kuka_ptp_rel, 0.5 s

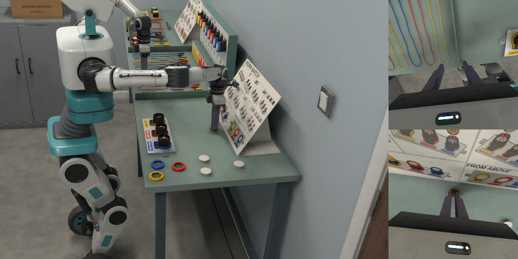R joints 99 30 -113 74 103 -75 48, 561 -206 26, 0 0 -100, -13 -99 0, 11. L joints 137 47 -126 130 -65 73 -118, 330 194 131, 0 0 -100, -13 -99 0, 60. Torso joints 343. Base. Camera -80 -1683 937, 30 81 -50, 95 -32 5

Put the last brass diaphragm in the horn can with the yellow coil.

R: PTP_REL {A1 8.28, A2 3.74, A3 0.35, A4 15.25, A5 2.04, A6 -3.05, A7 10.43}
R: GRIP(0.0)
L: PTP_REL {A1 0.03, A2 0.02, A3 0.02, A4 -0.07, A5 0.07, A6 0.06, A7 -0.08}
